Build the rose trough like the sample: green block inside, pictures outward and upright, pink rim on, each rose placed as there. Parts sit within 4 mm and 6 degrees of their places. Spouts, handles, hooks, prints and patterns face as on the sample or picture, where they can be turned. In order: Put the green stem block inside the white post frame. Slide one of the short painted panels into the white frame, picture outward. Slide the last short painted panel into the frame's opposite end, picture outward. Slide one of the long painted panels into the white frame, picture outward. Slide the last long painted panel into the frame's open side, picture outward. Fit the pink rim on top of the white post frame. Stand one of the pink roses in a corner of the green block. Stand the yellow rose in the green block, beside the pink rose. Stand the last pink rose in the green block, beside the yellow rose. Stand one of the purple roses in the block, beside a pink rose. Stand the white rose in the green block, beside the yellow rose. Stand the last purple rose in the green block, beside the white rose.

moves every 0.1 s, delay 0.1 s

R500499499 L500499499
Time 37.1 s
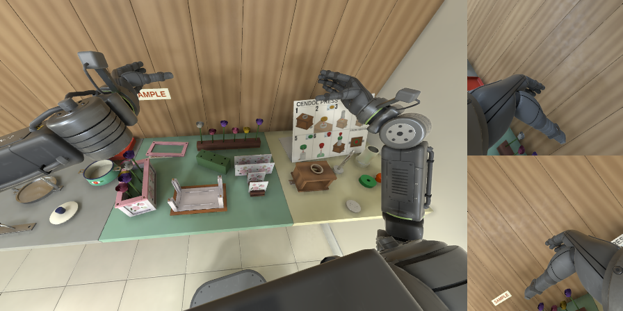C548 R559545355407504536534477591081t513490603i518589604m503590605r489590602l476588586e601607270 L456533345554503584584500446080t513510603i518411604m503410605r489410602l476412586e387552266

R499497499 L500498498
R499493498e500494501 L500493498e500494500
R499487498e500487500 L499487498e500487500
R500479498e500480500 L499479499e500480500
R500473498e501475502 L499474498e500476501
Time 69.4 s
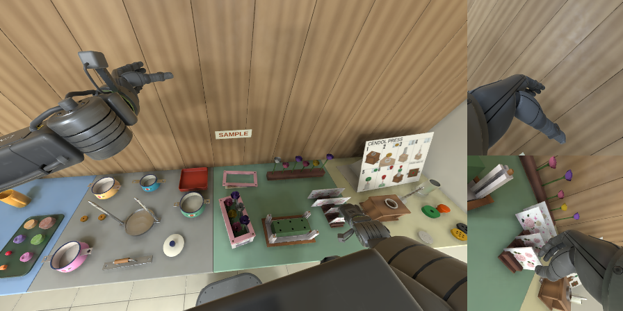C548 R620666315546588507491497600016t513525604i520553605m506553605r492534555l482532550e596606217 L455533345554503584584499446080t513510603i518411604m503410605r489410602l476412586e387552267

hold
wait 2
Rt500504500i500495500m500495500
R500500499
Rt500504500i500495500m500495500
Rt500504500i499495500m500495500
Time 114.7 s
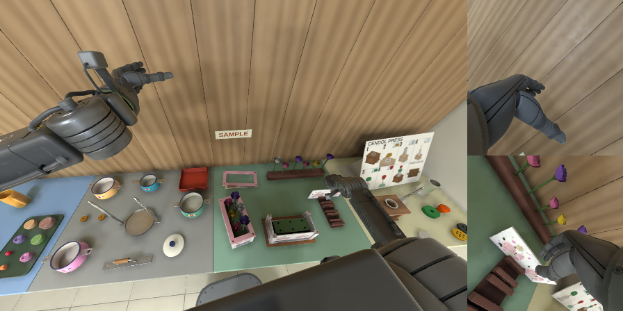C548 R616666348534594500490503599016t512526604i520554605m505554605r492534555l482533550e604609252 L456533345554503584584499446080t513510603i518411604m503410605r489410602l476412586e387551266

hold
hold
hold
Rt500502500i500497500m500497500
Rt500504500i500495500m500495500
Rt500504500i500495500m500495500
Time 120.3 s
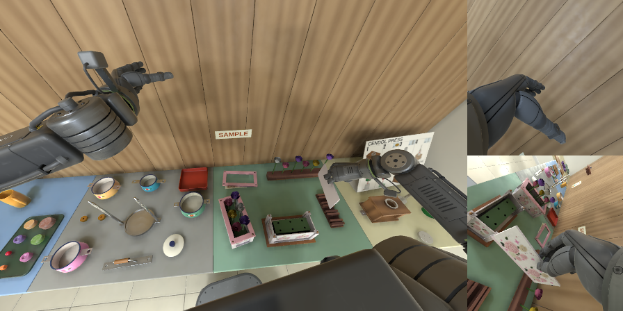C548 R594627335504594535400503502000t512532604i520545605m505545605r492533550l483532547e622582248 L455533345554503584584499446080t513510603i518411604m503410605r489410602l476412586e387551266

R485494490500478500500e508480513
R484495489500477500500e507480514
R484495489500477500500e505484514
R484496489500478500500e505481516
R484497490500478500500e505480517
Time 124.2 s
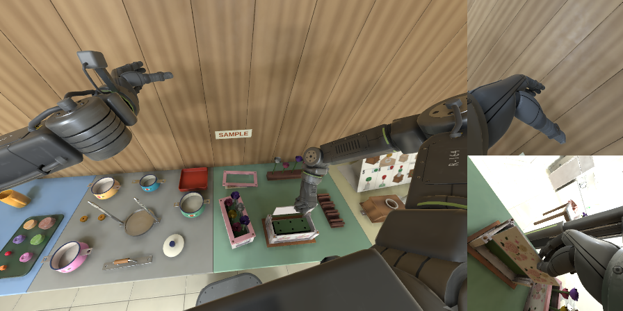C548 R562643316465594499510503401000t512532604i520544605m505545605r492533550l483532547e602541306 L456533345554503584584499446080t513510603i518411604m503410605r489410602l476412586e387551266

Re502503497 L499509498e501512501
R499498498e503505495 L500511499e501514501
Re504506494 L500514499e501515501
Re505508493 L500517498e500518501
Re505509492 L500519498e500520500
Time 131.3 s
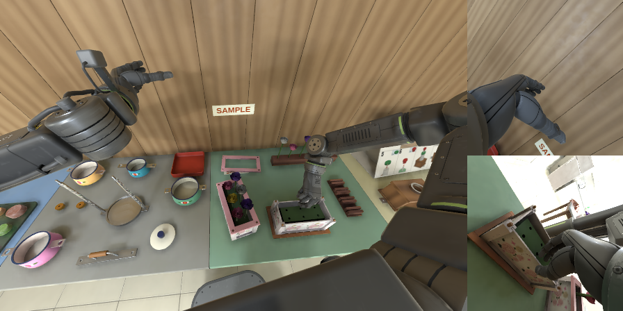C548 R562631316465594496510500401015t512526605i520553605m505553606r492534555l482532550e604536303 L456533345554503584584500446080t513510603i518411604m503410605r489410602l476412586e387552266

R499469499e501473499 L499469499e501473501
R500471498e500473500 L500470498e501473501
R500472499e499473501 L500472498e500474500
R500474499e498474502 L500474498e500475500
R500475499e498475502 L499475498e500476500
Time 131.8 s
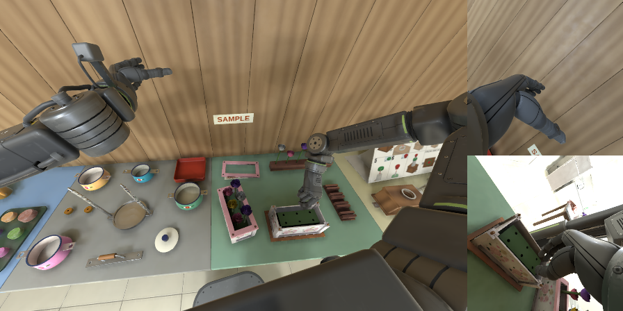C548 R562629317465594496510500401015t512526605i520553605m505553606r492534555l482532550e605535302 L456531345554503584584499446080t513510603i518411604m503410605r489410602l476412586e387552266

R500475498e499476501 L499475499e500476500
R500476499e499477501 L499476499e500477500
R500477499e499478502 L500478498e500478500
R500482499e497480505 L500483498e500480499
Re497487504 L500490498
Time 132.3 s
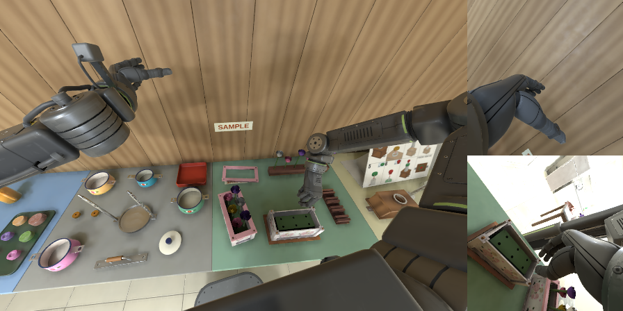C548 R562629317465594496510500401015t512526605i520553605m505553606r492534555l482532550e604535303 L456531345554503584584499446080t513510603i518411604m503410605r489410602l476412586e387552266

L499496499
R499499499 L499499499
hold
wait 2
Rt500499500i500501500
Rt500493501i500509502m500496497
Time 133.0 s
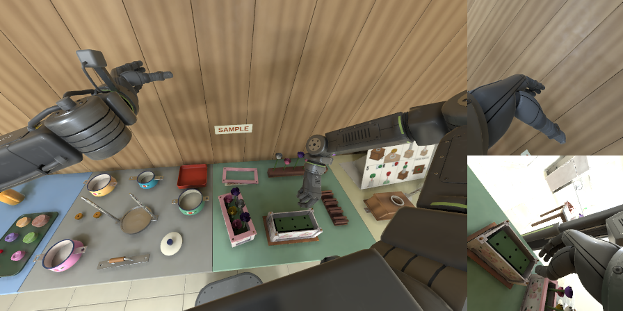C548 R562631317465594496510500401015t512526605i520553605m505553606r492534555l482532550e604535303 L456533345554503584584499446080t513510603i518411604m503410605r489410602l476412586e387552266

Rt500480502i498522502m499484481
Rt500470500i495529500m500484468
Rt500472497i495525496m500490467
Ri495514496m501499478
Rm501500489
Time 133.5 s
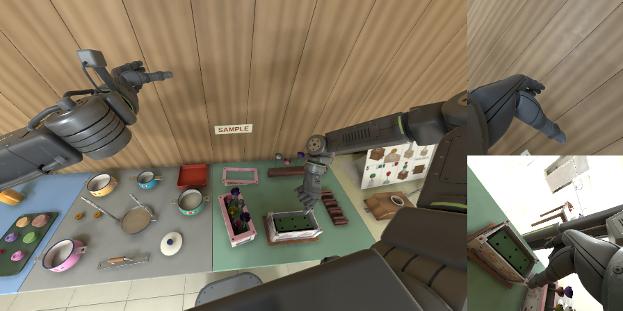C548 R562631317465594496510500401049t512497605i516583606m504536574r492534555l482532550e604535303 L456533345554503584584499446080t513510603i518411604m503410605r489410602l476412586e387552266

Rm500500495
hold
Rt501499500
hold
Re503505499
Re507510496
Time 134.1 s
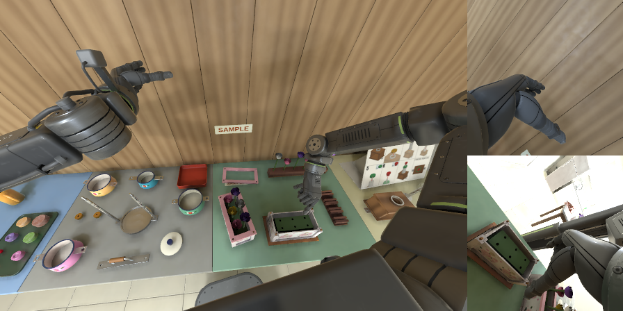C548 R562631317465594496510500401059t513489603i513585605m505536563r492534555l482532550e604535303 L456533345554503584584499446080t513510603i518411604m503410605r489410602l476412586e387552266

R501499498500501500500t500507501i500498500e511512492
R510497494501503500500t500510499i500493496e516506484
R519494490503506500500t500513494i500490491e523502473
R527491487504508501500t500513487i500491488
R529490486504510501500t500511488i500491489e534512452
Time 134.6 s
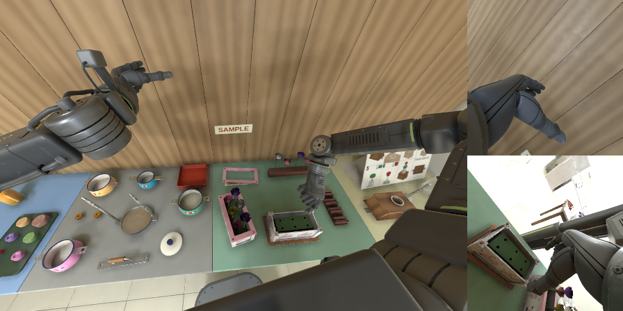C548 R565630315465594499507501400043t513500602i513576603m505536563r492534555l482532550e610538297 L456533345554503584584499446080t513510603i518411604m503410605r489410602l476412586e387552266

R529490486504511501500t500511492i501490494e528509454
R527492491504511500500t500510497i501490497e516495467
R525492499505512500500t500504499i500499499e507484478
R517494511505515500500t500506499i500496498m500500498r500500499l500501499e503489488
R502499523506518500500t500501500i500497500m500501500r500501500l500501500
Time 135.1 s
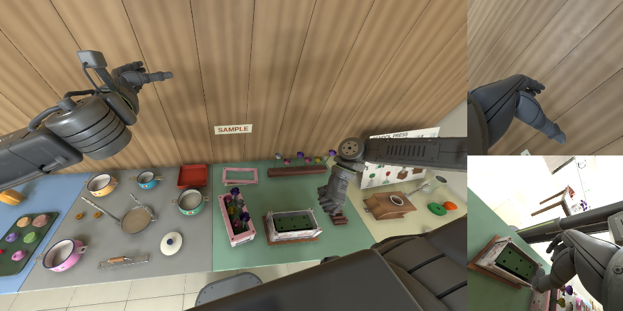C548 R577626313464593511490508401021t513516590i514562591m505536563r492534555l482532550e621538280 L455533345554503584584500446080t513510603i518411604m503410605r489410602l476412586e386552267

R488505530507520499500r500500501
R479510532507520499500t501501501m500500501r500500501l500500501
R476512532507522499500t501503499i501496499m500500499r500500499e508574485
R475513531507523499500t500501500i500499500m501500500r500500499e502586484
R473513531506524499500t500502499i500497499e494573493
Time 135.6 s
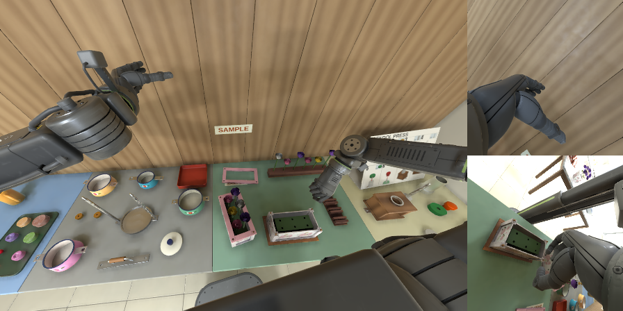C548 R573629325471591529462517409016t514519591i514559591m505537562r492534555l482533550e624551277 L456533345554504584584499446080t513510603i518411604m503410605r489410602l476412586e387552266

R471514531505523499500t500500501i500502501m500500501r500500501e488555503
R470515531504523500500
R470516530504523501500t500499500
R470517530503523501500
R471518529501523502500
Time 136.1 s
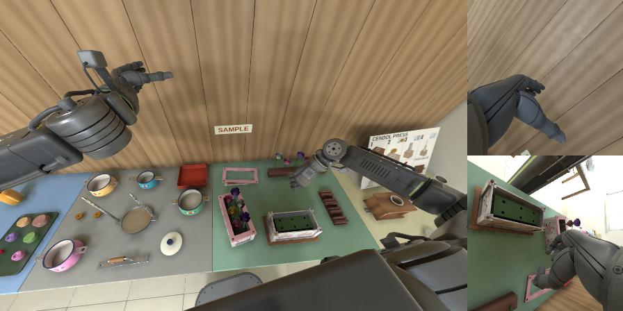C548 R562636340485589544433523430015t514520591i514559592m505537563r492534556l482533550e619578277 L455533345554504584584499446080t513510603i518411604m503410605r489410602l476412586e387552266

R471519530501523503500
R471521530500523504500
R471524531500523506500
R471526531500523507500
R472529532500522508500
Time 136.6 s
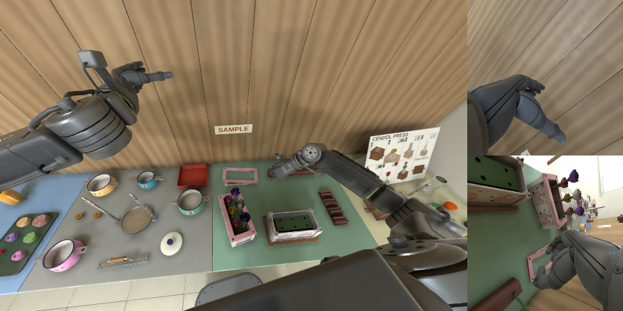C548 R549645354497589546411519458016t514520590i514560592m505537563r492534556l482533550e607593283 L456533345554503584584499446080t513510603i518411604m503410605r489410602l476412586e387552266

R472532532500522508500
R473537532500521509500
R475541531501520509500
R478541528502517508500
R483538523502513506500
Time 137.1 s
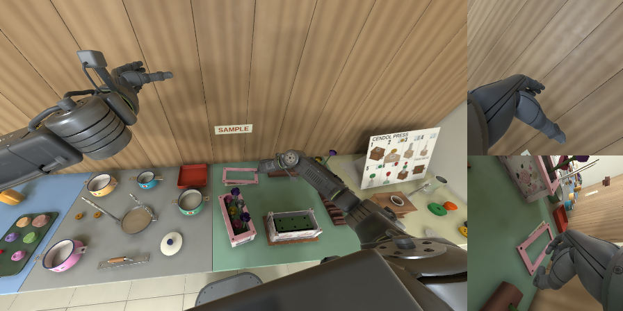C548 R537661369500589545401506489016t514520590i514560592m505537563r492534556l482533550e591606288 L456533345554503584584499446080t513510603i518411604m503410605r489410602l476412586e387552266

R489531515502509503500
R495524507
R499515502501502500500
R500508500
hold
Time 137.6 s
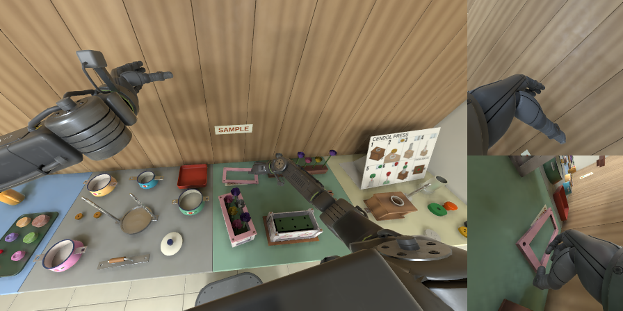C548 R532674376501588547400500502016t514520590i514560592m505537563r492534556l482533550e579611291 L456533345554503584584499446080t513510603i518411604m503410605r489410602l476412586e387552266

hold
hold
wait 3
R500507499
R500514499
R499516499
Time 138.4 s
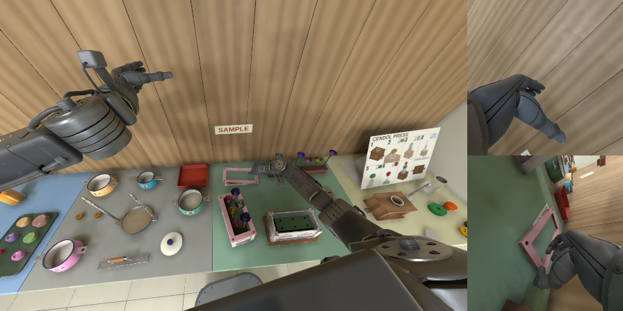C548 R532677376501588547400500502016t514520590i514560592m505537563r492534556l482533550e576612291 L456533345554503584584499446080t513510603i518411604m503410605r489410602l476412586e387552266

R499513499
R500508499
hold
R501501498500501500500
hold
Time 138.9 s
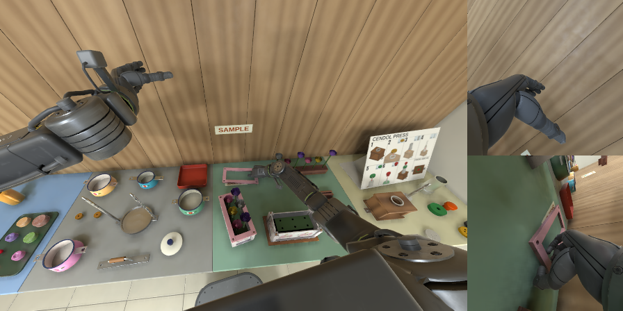C548 R532681376501588547400500502016t514520590i514560591m505537563r492534556l482533550e574612292 L456533345554503584584499446080t513510603i518411604m503410605r489410602l476412586e387552266

Ri500499500
Rt500502500i500497500
Rt500505500i500495500
hold
Ri500496500
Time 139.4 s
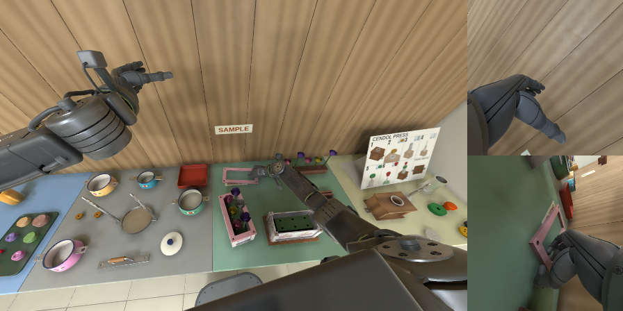C548 R532681376501588547400500503012t514522590i514557591m505537563r492534556l482533550e574612292 L456533345554503584584499446080t513510603i518411604m503410605r489410602l476412586e387552266

Ri500496501
Ri500496501
Rt500502501i500496501
Rt500503500i500499500
Rt500501499i500498499
Rt501505497i501493497m500500498r500500498l501500498
Rt502510495i502489495m500500497
Rt502511495i502489495r500500497
Ri502488495m500500497l500500498
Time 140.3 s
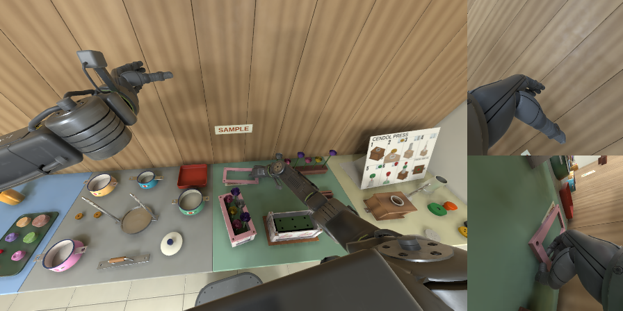C548 R532681376501588547400500503006t514526590i515552591m505537560r492534554l482533548e574612292 L456533345554503584584499446080t513510603i518411604m503410605r489410602l476412586e387552266

Rr500500498
Rt501512495m500500497r500500498l500500498
Rr500500498l501501498
hold
Rm500500498r500500498l500500498
Rm500500498l501498501
hold
Rl501499502
Rl501499502
hold
Rl501499502
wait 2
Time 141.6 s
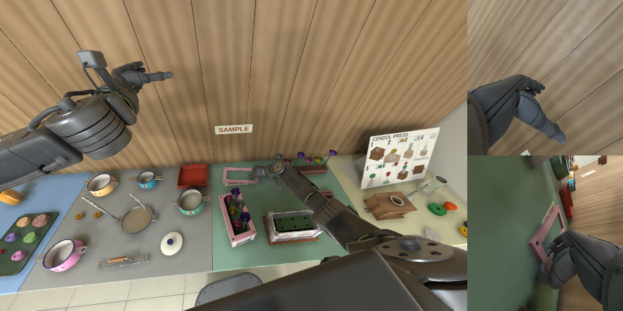C548 R532681376501588547400500503006t514526590i515552591m505537555r492534550l483531548e574612292 L456533345554503584584499446080t513510603i518411604m503410605r489410602l476412586e387552266

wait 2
R501492499
R501482499
R501467499
R502457496
R510452487500499501500
R518452476500498501500
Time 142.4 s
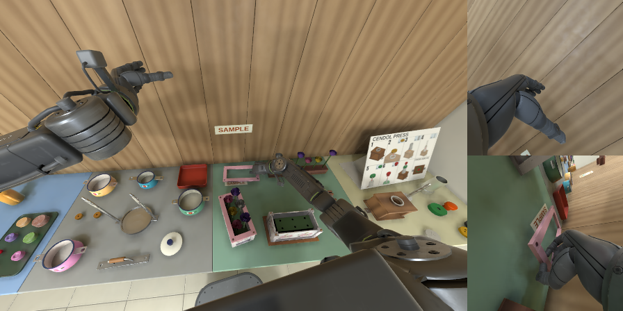C548 R532671376502588547400500503006t513526590i515552592m505537555r492534550l483531548e580611290 L456533345554503584584499446080t513510603i518411604m503410605r489410602l476412586e387552266

R527456465500498502500
R532461459500497502500
R535465455500497503500
R536468453500497503500
R537470451499497503500
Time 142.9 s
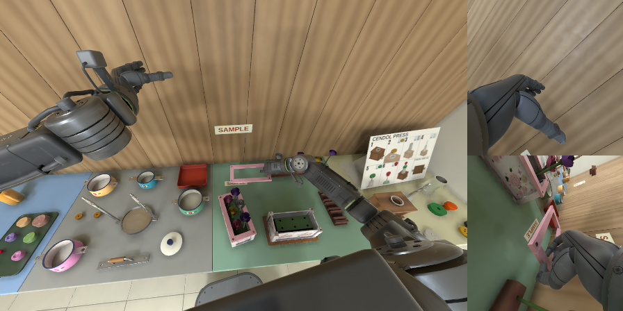C548 R544652362498588547400498500006t513526590i515552592m505537555r492534550l483531548e602603278 L456533345554503584584500446080t513510603i518411604m503410605r489410602l476412586e387552266

R537472451499496502500
R537474450499496502500
R537476450500496502500e530457455
R536478450500497502500e517475446
R538480450500497502500e505492437
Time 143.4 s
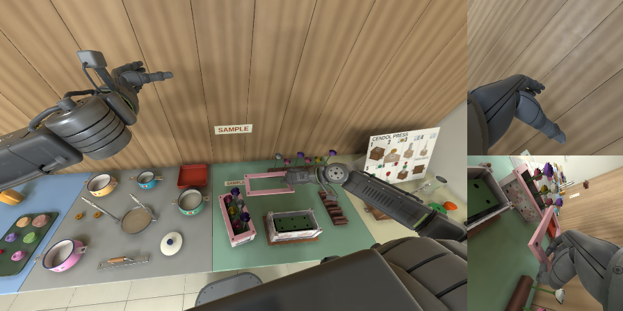C548 R560640340493588547400494495006t513526590i515552592m505537555r492534550l483531548e621583260 L456533345554503584584500446080t513510603i518411604m503410605r489410602l476412586e387552266

R541482449499497502500e493508431
R542486448e481519431
R539495451500498501500e475522438
R533506457500498501500e478515452
R523521471
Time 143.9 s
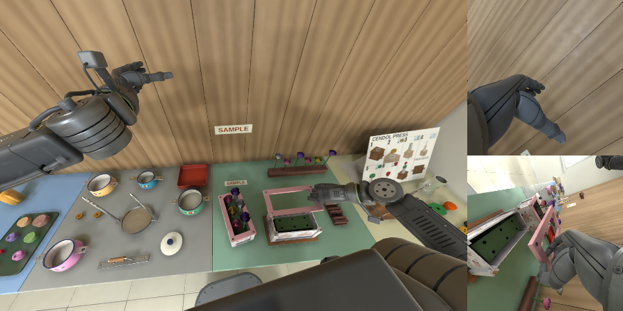C548 R578633318488588546401492490006t513526590i515552592m505537555r492534550l483531548e618586231 L455533345554503584584500446080t513510603i518411604m503410605r489410602l476412586e387552267

R513534484
R505540494
R502538497
R500530498
R500520498
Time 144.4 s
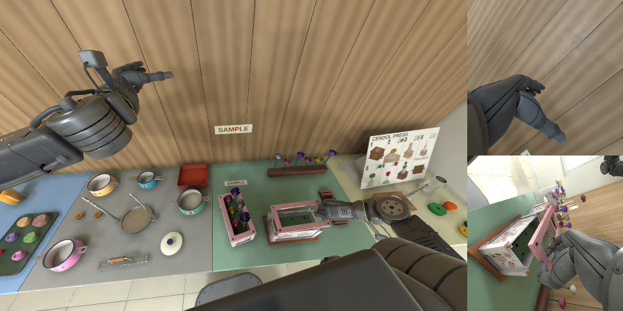C548 R584647311487588546401491489006t513526590i515552592m505537555r492534550l483531548e612592225 L455533346554504584584499446080t513510603i518411604m503410605r489410602l476412586e387552267

R499511498
hold
hold
hold
R500499499
hold
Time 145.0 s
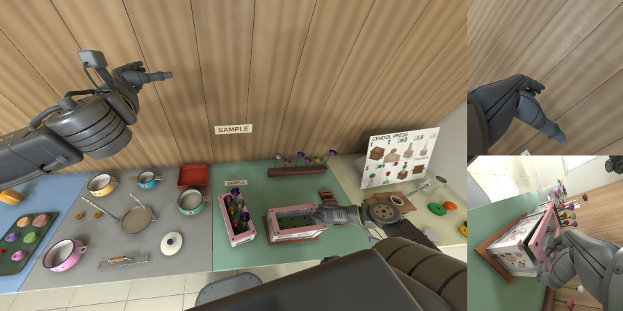C548 R584653311487588546401491489006t513526590i515552592m505537555r492534550l483531548e611594225 L455533345554503584584499446080t513510603i518411604m503410605r489410602l476412586e387552267

hold
R500504498499502501500
R500508497498503501500
R500512497498503501500
R499513498498503501500
R499511499
R499508499
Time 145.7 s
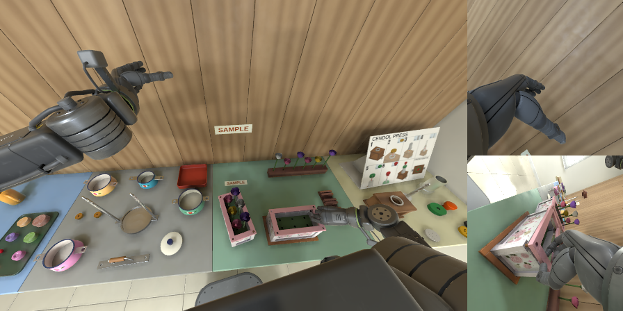C548 R584657310488589544401489493006t513526590i515552592m505537555r492534550l483531548e610596226 L455533345554503584584499446080t513510603i518411604m503410605r489410602l476412586e387552267

R500505498
hold
R500500499
hold
hold
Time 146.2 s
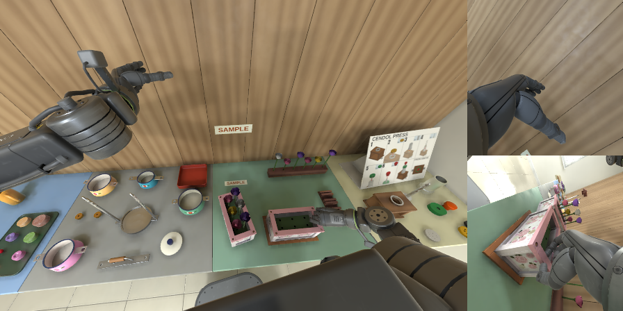C548 R584659310488589544401489494006t513526590i515552592m505537555r492534550l483531548e609597226 L455533345554503584584499446080t513510603i518411604m503410605r489410602l476412586e387552267

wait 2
Rt501506498i501494497l500499501
Rt500501500i500499500l500500501
Rt500499500i500501500l500501500
Rt500498500i500502500l500501499
Rt500497500i500502500
Rt500497500i500503499l501500500
Rt500495500i499506499m500500503r500500502l500500501
Rt501497500i499504499m500500505r500500503l500501501
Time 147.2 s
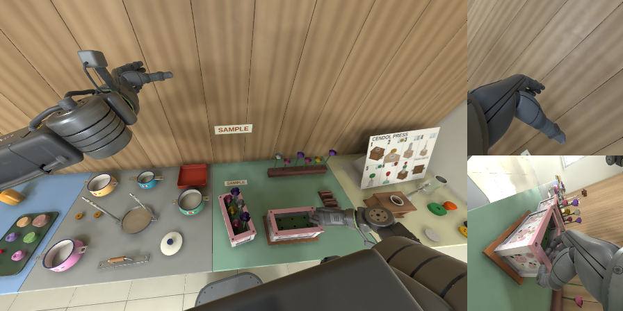C548 R584659310488589544401489494011t513522590i515556592m505537555r492534549l483531548e609597226 L455533345554503584584499446080t513510603i518411604m503410605r489410602l476412586e387552267

Rm500500505r500499503
Rm500500504r500500502
Rm500500503r500500502l500501501
hold
Rr500500502
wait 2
R499490499
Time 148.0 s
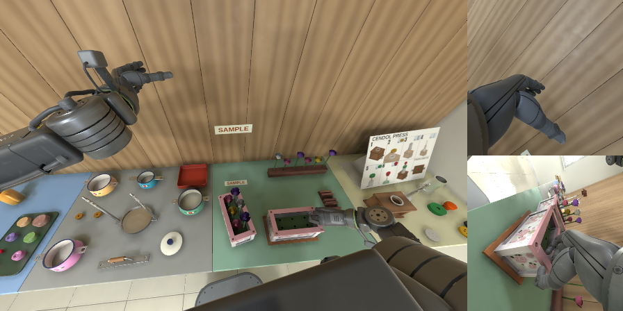C548 R584659310488589544401489494015t513520590i514559591m505537562r492533555l482533550e609597226 L455533345554503584584499446080t513510603i518411604m503410605r489410602l476412586e387552267

R499480499e506490497
R499471498e508485495
R500468499e508485495
R500473499
R500480499
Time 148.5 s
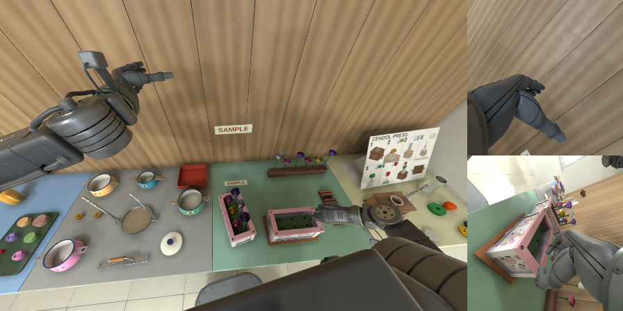C548 R584649310488589544401489494015t513520590i514559591m505537562r492533555l482533550e612592224 L455533345554503584584499446080t513510603i518411604m503410605r489410602l476412586e387552267

R499489499
hold
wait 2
Rt501499501i500501502m500500501
Rt501495507i500507509m499501510
Rt501484513i501518513m499512529
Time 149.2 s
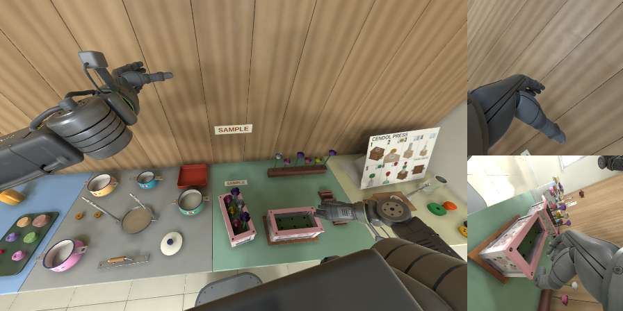C548 R584646310488589544401489494016t514520591i514559592m505537562r492533555l482533550e613591224 L455533345554503584584499446080t513510603i518411604m503410605r489410602l476412586e387552267

Rt500476512i504525510m499531539
Rt500476505m501548531
Rt498485500i504508500m501536514
R500499499i503504499m501523501
Rm500510499
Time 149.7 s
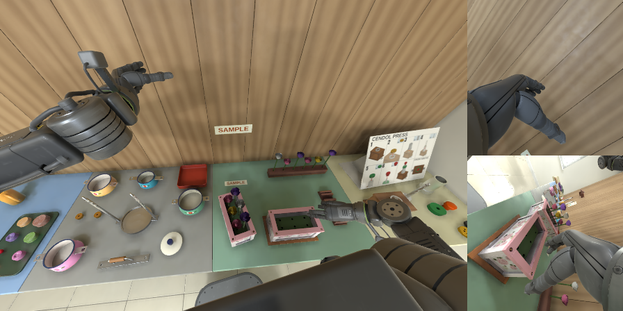C548 R584646310488589544401489494078t514492604i518587605m505579606r492533555l482533550e613591224 L455533345554503584584499446080t513510603i518411604m503410605r489410602l476412586e387552267

hold
Rm500503500
R499494500t500505501i500494501m500493500
R500485501500502500500t500510501i500489501m500488500e496504497
R501474506500506499500t500513501i500487501m500488500e495505496
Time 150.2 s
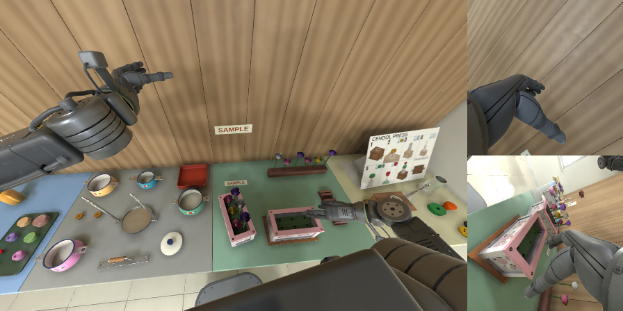C548 R584645310488589544401489494081t513491604i520587605m505588605r492533555l482533550e613591224 L455533345554503584584499446080t513510603i518411604m503410605r489410602l476412586e387552267

R502466513499512499500t500512500i500489500m500488500
R502464521498517498500t500506500i500499500m500499500e502501505
R503467527498520498500t500507500i500497500m500496500e500507511
R505472531498522498500t500503500i500499500e502508517
R506477534498522499500t500503500i500497500m500495500
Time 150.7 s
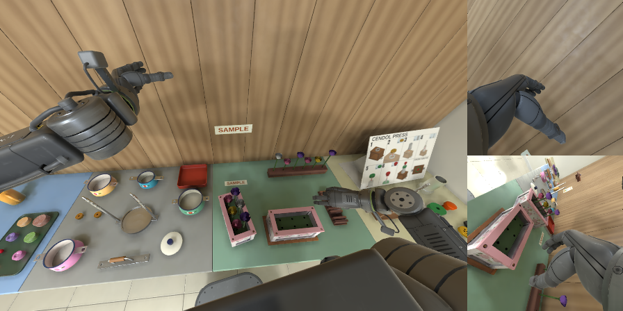C548 R585632317498590543401491513056t513506605i520575606m505575605r492533555l482533550e612592225 L455533345554503584584499446080t513510603i518411604m503410605r489410602l476412586e387552267

R506481536498522499500i500497500
R506484538498522499500i500497500
R507486539497522499500t500507500m500496500
R507489539497522500500t500501500m500499500
R507492540497522500500i500499500
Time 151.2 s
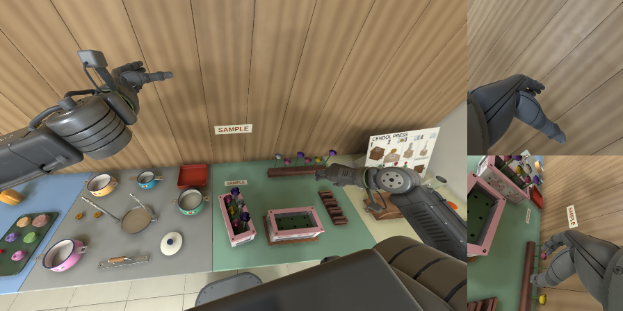C548 R588623334514592537411495546047t513510605i520570606m505569605r492533555l482533550e616592237 L455533345554503584584499446080t513510603i518411604m503410605r489410602l476412586e387552267

R507494540498522500500
R507497541498522500500
R507499541497522500500t500499500
R507502541497522500500
R508504540497522500500
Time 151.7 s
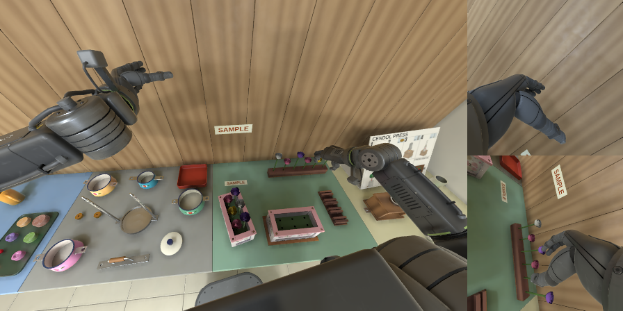C548 R592622354525594524434498575046t513510605i520569606m505569605r492533555l482533550e619588259 L455533345554503584584499446080t513510603i518411604m503410605r489410602l476412586e387552266

R508506540498522500500
R508509539498522501500
R507513538498522501500
R506518536497522501500
R504523533497521501500
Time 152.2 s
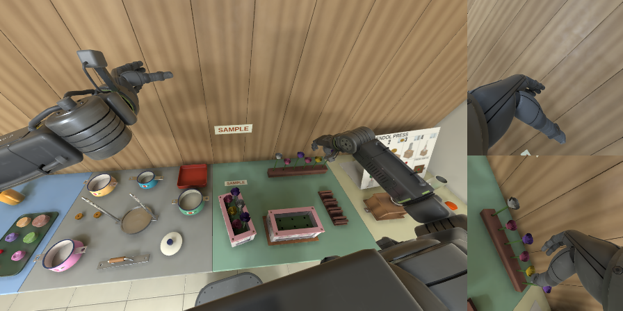C548 R596625370529595512461501592047t513510605i520569606m505569605r492533555l482533550e615589273 L456533345554504584584499446080t513510603i518411604m503410605r489410602l476412586e387552266

R503529530498520501500
R501533523499516501500
R500535514499511501500
R498531506499506500500
R498525500
